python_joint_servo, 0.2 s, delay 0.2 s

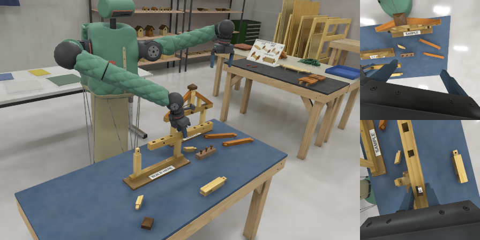R joints 103 9 -116 89 -62 50 -40, 753 213 963, -9 33 -94, 96 29 1, 28. L joints 8 105 10 121 112 -98 33, 530 530 1252, 0 0 -100, 0 100 0, 110. Torso joints 691. Base. Camera 1867 -348 1651, -81 39 -44, 40 91 8
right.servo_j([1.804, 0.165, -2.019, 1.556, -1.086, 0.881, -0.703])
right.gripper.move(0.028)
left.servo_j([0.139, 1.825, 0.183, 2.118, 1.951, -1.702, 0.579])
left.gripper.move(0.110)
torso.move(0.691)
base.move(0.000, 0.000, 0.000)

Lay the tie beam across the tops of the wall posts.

right.servo_j([1.857, 0.335, -2.034, 1.715, -1.086, 0.897, -0.753])
right.gripper.move(0.018)
left.servo_j([0.138, 1.824, 0.181, 2.116, 1.949, -1.703, 0.576])
